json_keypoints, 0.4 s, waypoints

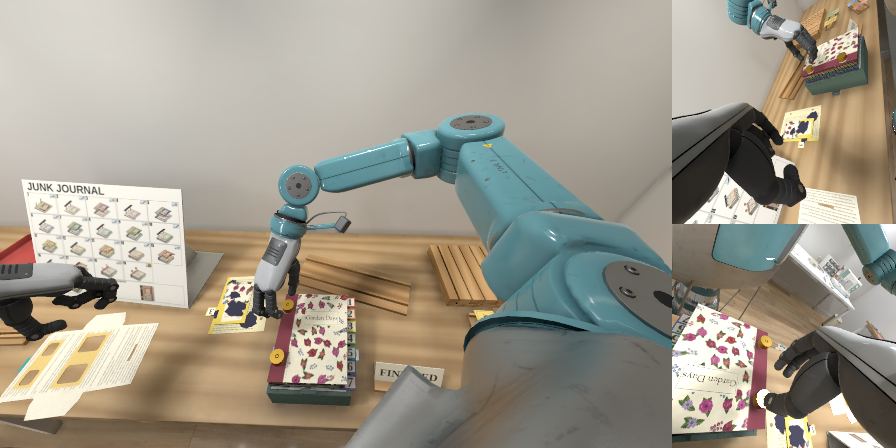R 391 -159 152, 0 0 -100, -28 96 0, 34, tips 15 22 124, 24 71 125, 6 71 125. L 548 101 202, 0 0 -100, -1 100 0, 20, tips 17 -22 106, 17 -71 108, 6 -43 74. Base. Head -43 40. Camera 135 -58 560, 56 -52 -64, -68 -73 0
{"right": {"points": [390.7, -158.9, 272.3, 398.7, -184.8, 152.4, 383.5, -133.4, 152.3], "thumb": [14.9, 22.5, 123.9], "index": [24.1, 70.8, 125.4], "middle": [6.2, 71.3, 125.1]}, "left": {"points": [548.4, 101.3, 322.2, 548.1, 121.5, 202.2, 548.4, 81.4, 202.2], "thumb": [17.0, -22.2, 106.4], "index": [16.9, -71.4, 107.8], "middle": [6.2, -43.3, 74.0]}, "base": [0.0, 0.0, 0.000], "head": [-0.750, 0.701]}

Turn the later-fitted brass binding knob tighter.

{"right": {"points": [351.9, -118.6, 272.5, 371.1, -138.8, 152.7, 333.5, -100.1, 152.3], "thumb": [15.1, 22.6, 123.9], "index": [24.2, 71.3, 125.4], "middle": [6.1, 71.9, 125.1]}, "left": {"points": [548.4, 101.5, 322.2, 548.2, 121.7, 202.2, 548.5, 81.4, 202.2], "thumb": [16.9, -21.7, 106.6], "index": [16.9, -71.4, 107.9], "middle": [6.2, -43.5, 73.7]}, "base": [0.1, 0.0, 0.000], "head": [-0.749, 0.701]}
